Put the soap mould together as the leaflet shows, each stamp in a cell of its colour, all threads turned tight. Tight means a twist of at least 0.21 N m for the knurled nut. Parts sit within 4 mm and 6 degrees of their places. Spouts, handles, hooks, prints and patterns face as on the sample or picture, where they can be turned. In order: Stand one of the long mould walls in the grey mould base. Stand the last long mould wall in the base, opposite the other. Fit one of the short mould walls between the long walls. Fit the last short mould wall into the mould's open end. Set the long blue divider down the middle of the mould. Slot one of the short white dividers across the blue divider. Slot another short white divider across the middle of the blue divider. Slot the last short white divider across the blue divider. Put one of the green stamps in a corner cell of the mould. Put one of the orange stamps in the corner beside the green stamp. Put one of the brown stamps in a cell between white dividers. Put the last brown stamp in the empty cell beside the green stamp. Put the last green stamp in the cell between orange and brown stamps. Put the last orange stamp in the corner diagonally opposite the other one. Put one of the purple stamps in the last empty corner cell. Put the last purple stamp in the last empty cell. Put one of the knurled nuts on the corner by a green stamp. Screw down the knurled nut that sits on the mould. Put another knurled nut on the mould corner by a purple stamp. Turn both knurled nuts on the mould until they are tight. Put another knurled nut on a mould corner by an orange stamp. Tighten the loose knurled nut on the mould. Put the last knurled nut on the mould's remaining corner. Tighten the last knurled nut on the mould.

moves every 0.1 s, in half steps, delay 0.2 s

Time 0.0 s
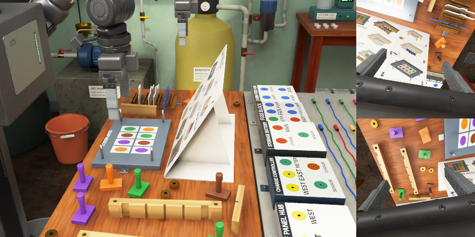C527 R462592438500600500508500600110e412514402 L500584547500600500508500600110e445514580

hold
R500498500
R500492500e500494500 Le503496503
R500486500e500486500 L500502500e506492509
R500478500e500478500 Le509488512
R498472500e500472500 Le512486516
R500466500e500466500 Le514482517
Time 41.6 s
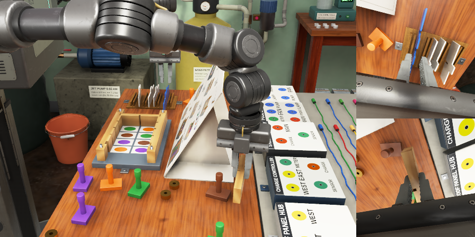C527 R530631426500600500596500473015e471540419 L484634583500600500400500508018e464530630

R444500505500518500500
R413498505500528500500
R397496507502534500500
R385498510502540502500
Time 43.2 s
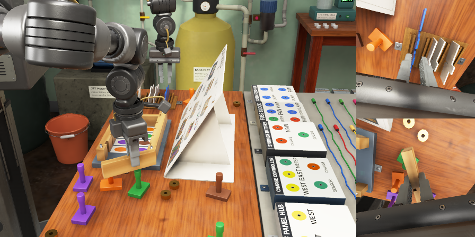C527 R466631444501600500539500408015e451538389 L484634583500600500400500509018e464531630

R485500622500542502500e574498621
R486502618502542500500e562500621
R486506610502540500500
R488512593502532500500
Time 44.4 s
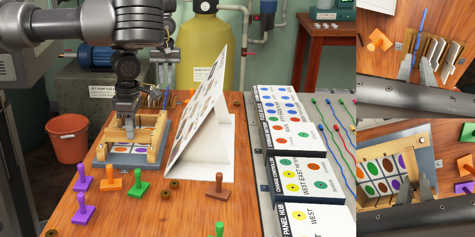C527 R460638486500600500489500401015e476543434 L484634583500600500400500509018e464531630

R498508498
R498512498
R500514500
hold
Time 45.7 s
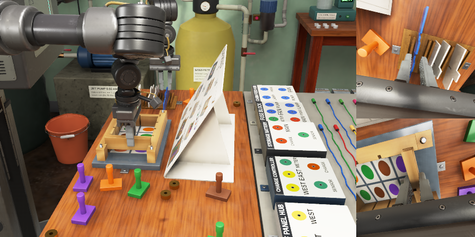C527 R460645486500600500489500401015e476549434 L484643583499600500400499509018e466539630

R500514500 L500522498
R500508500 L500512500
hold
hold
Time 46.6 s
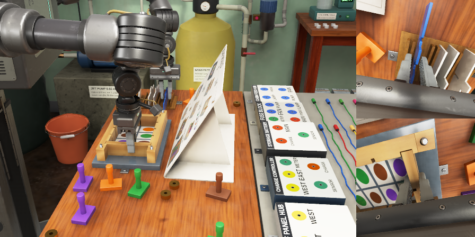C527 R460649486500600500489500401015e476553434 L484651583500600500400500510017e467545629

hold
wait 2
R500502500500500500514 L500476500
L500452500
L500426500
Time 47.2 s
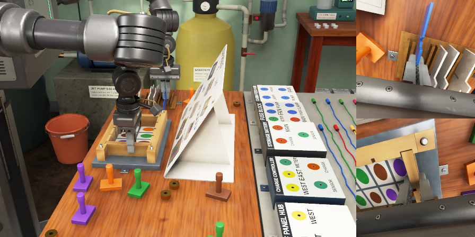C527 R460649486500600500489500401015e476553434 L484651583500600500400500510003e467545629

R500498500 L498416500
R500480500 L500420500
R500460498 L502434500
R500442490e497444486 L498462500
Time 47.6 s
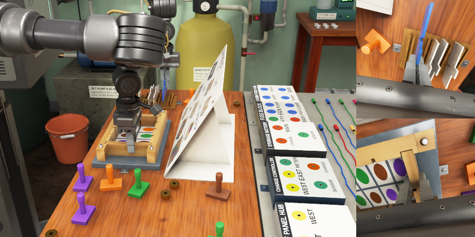C527 R460649486500600500489500401016e476553434 L484636583501600500400501510003e465537631

R499436478e492438473
R500444455e483446451
R503458432e473458426
R504474409e461476400 L502500498
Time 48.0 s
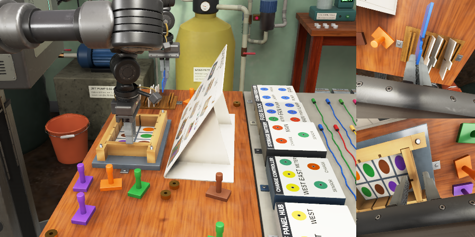C527 R460638483500600500489500401029e475544432 L484630583500600500400500510003e463530632

R505484394e449486382
R503490385
R505490386
R503492388
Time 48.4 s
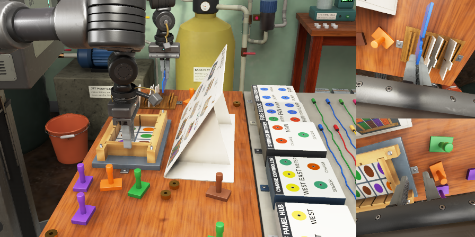C527 R461633465500600500489500401029e468538413 L484630583500600500400500510003e463531632

R505492394
R504492407
R502494428
R501496459
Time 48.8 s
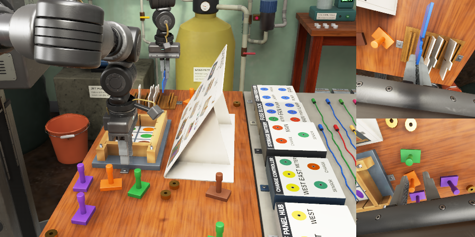C527 R462631444500600500489500401029e453538391 L484630583500600500400500510003e463530632

hold
hold
hold
R500500500
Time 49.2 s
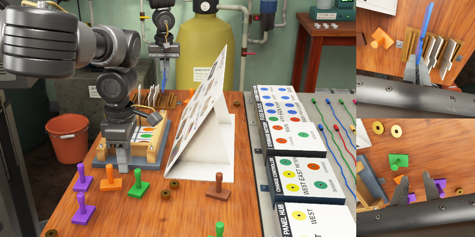C527 R462631436500600500489500401029e445539383 L484630583500600500400500510003e463530632

L495500487
L488500464e515494468
Re500492500 L480500437
L473498416
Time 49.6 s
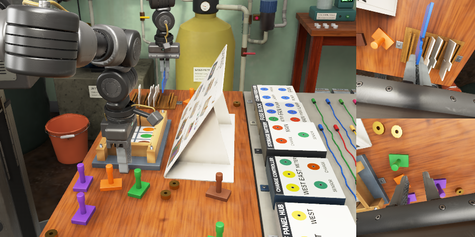C527 R462631436500600500489500401029e445539383 L483630582500600500400500510003e463531632

L467500401
L464500395
L465500393
L465500391
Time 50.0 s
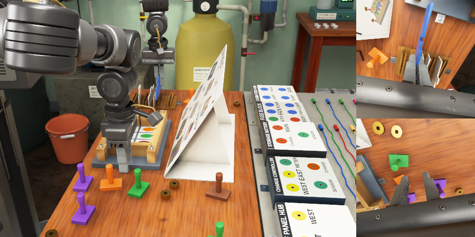C527 R462631436500600500489500401029e445538384 L478630565500600500400500510003e469530619

L463500391e521498395
L463500391500502500500
L465500393
L465500391
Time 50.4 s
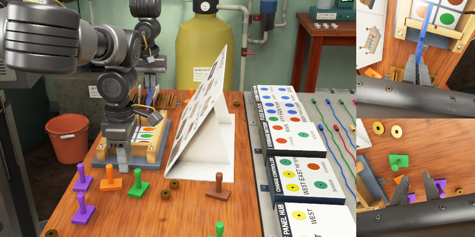C527 R462631436500600500489500401029e445538384 L471630544500600500400500510003e475531599

L466500395
L464502397
L470510412
L476518432498502500500
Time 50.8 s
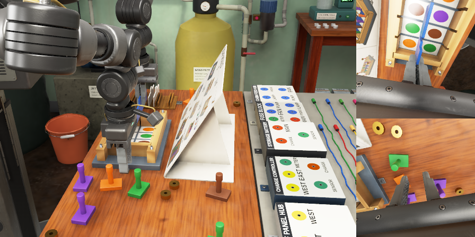C527 R462631436500600500489500401029e445538384 L464630523500600501401500510003e476532577

L486526456
L493530477
L498526492
hold
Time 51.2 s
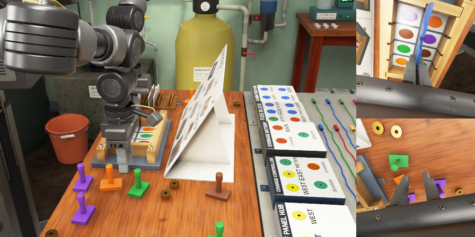C527 R462631436500600500489500401029e445538384 L460634510500600500401500511003e474536563

hold
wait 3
L500504500
L498508500
L498512500
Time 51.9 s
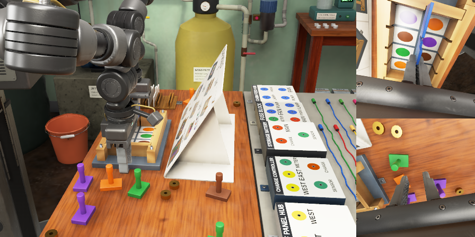C527 R462631436500600500489500401029e445538384 L460636509500600500401500511003e474538561

L500514502
hold
L500504500
hold
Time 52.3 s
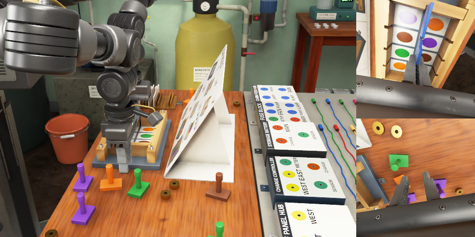C527 R462631436500600500489500401029e445538384 L460638510500600500401500511003e474540561

hold
L500508500
L500516500
L500526500
L500528500
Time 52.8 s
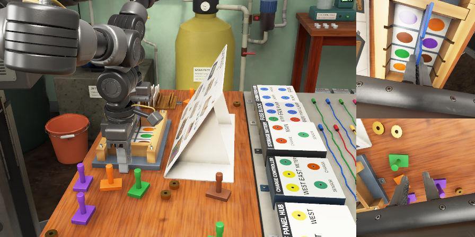C527 R462631436500600500489500401029e445538384 L460639509500600500401500511003e474541561

L498530500
L498528500
L500522500
L500516502
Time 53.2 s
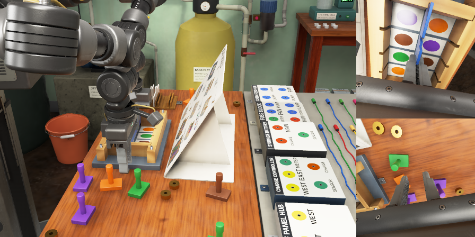C527 R462631436500600500489500401029e445538384 L460645509500600500401500511003e475545560

hold
hold
R507504513500500500505 L500504500500500500513
R514508527 L500502500
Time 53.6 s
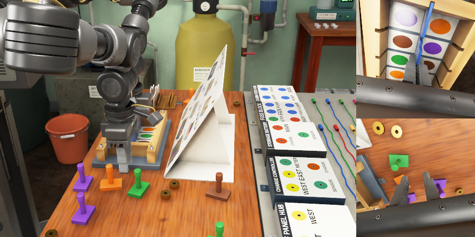C527 R462631436500600500489500401029e445538384 L460648509500600500401500511003e475547560

R522512542
R525514546 L500498502
R522514542 L500478502e500474502
R519512537 L499458504
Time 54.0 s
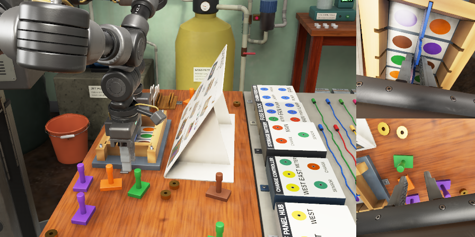C527 R465632441500600500489500401034e450538388 L460648509500600500401500512016e475547560

R509506523 L497444515
L497444531500498500500
L499454558500496500503
L498470582500494500500
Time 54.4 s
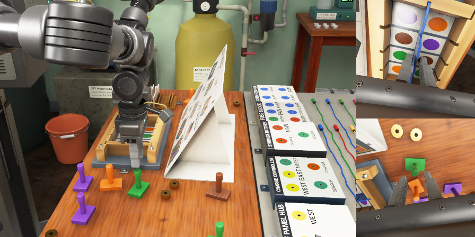C527 R468634448500600500489500401034e456540394 L460642510500600500401500511016e475541561

L497486603500494500500
L496496616500494500500
L496500620500494500500
L496500620500494502500
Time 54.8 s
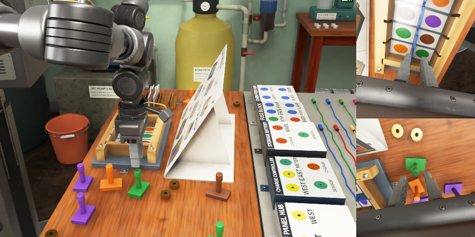C527 R468634448500600500489500401034e456540394 L460635525501600500400501508019e476536575

L496500618500494502500e487492616
L496500618502494500500
L496500616502494500500
L494500610500494500500
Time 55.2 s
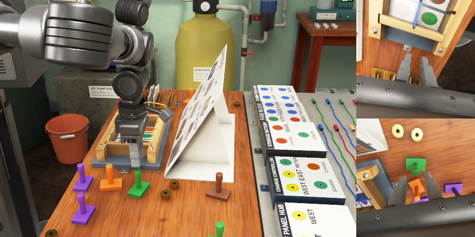C527 R468634448500600500489500401034e456540394 L459635548500600500400500504019e476535598

L497500595500494500500
L497500577
R500500500 L500498543
hold
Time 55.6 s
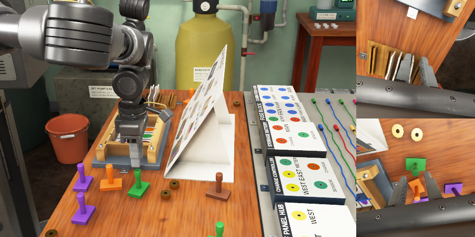C527 R468634448500600500489500401034e456540394 L458635570501600500400501500019e470535621

L500500500
hold
hold
hold
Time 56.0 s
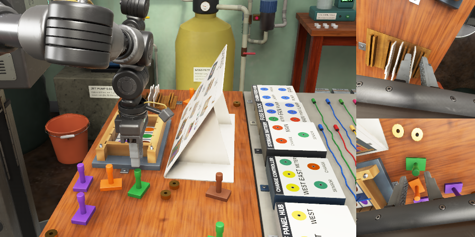C527 R468634448500600500489500401034e456540394 L458635575501600500400501500019e467535627

hold
R500502500
Re502494502 Le503494495
Re505490503 L500502500e507492494
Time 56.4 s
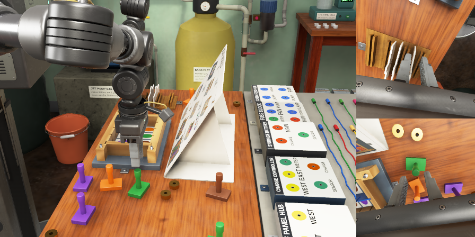C527 R468634448500600500489500401034e456540394 L458635575501600500400501499019e467535627

Re505488503 Le507494494
Re505492503 Le505498497
Re505492503 L500502500e504500499
Re505488503 Le506494499
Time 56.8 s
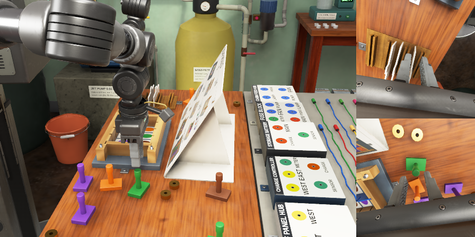C527 R468634448500600500489500401034e457538395 L458635575501600500400501499019e468534626

Re505486505 Le505494497
Re503486505 L500500500e503494497
R500500500e503488503 Le502496500
Re500490502 Le502498500
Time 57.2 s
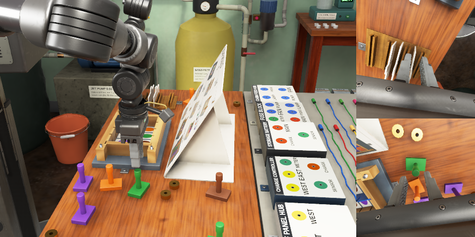C527 R468634448500600500489500401034e458536396 L458635575500600500400500499019e469533625

R500498500e500492502 L500498500500498500500e500498498
Le500496498
hold
hold
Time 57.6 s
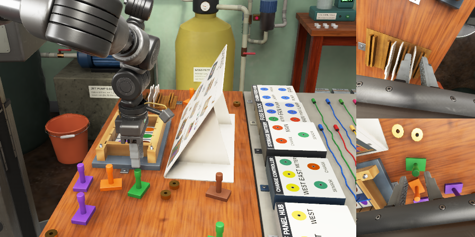C527 R468635448500600500489500401034e458534396 L458635575500600500400500499019e469533625

hold
hold
L499498504
L498498519
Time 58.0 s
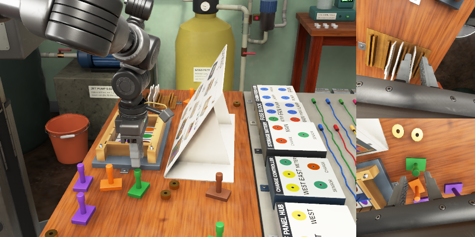C527 R468634448500600500489500401034e458534396 L458635575500600500400500499019e469532625

L498500535
L499504549500498502500
L498510554e467512561
L498516544500498500500e467524555
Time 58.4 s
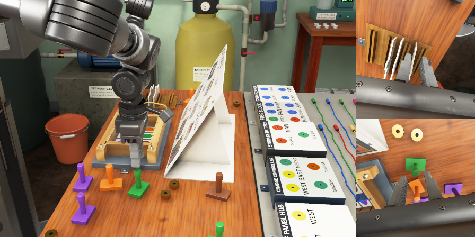C527 R468634448500600500489500401034e458534396 L458635579500600500400500499019e467532629

L497518531500498500500e472528541
L499512515
hold
hold
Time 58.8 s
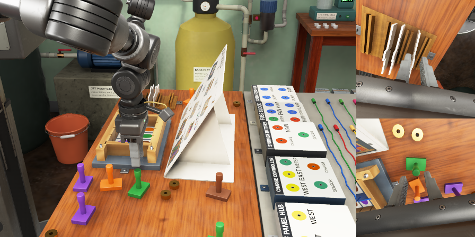C527 R468634448500600500489500401034e458534396 L457638587499600500400499497019e461536639

hold
hold
L500518502
L500536500
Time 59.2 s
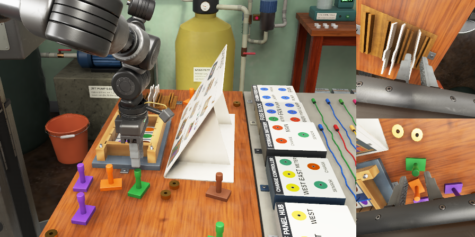C527 R468634448500600500489500401034e458534396 L457638587499600500400499497019e460536639

L500550500
L500550500
L500540500
L498528500
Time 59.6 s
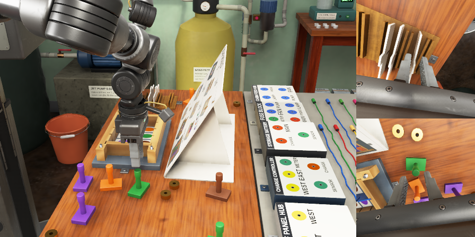C527 R468634448500600500489500401034e458534396 L457645588499600500400499497019e460541639

L500514500500500498500
L500506500
hold
L500500500500500500481
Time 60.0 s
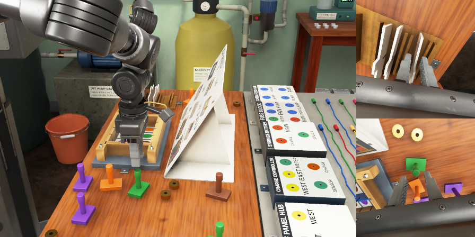C527 R468634448500600500489500401034e458534396 L457650588500600500400500497019e460546638

L500500500
hold
hold
hold
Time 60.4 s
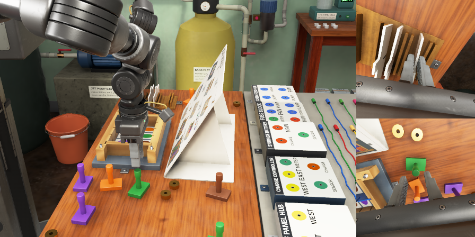C527 R468634448500600500489500401034e458534396 L457650588500600500400500497004e460546638

hold
L498476500
L498452500
L500426500
L500416500e503436505
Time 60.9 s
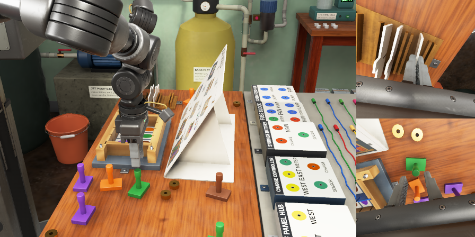C527 R468634448500600500489500401034e458534396 L457648588500600500400500497003e460545638

L500418500e503434505
L500434500e502444502
L500464500
L500484500
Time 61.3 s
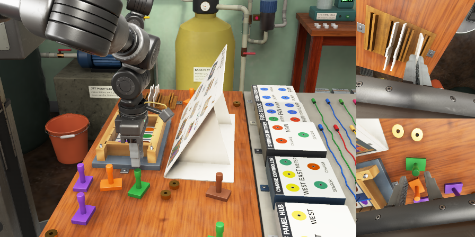C527 R468634448500600500489500401034e458534396 L457632588500600500400500497003e460534640

hold
hold
hold
L502500475500488500500
L506500445498476500500
